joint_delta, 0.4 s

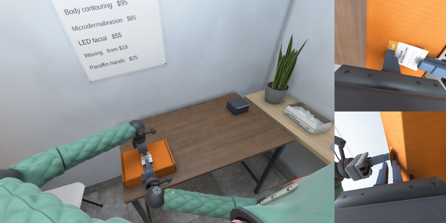R joints 11 -3 -61 99 -65 -72 159, 622 244 106, 98 -8 -18, -18 1 -98, 12. L joints 81 49 -107 108 75 -69 -33, 700 241 97, 1 0 -100, -100 9 -1, 0. Torso joints 816. Base. Camera 100 245 856, 74 -22 -64, -37 -92 -12

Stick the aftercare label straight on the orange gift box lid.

R485500492516488491493500 L499499499498500501499501 B500500500
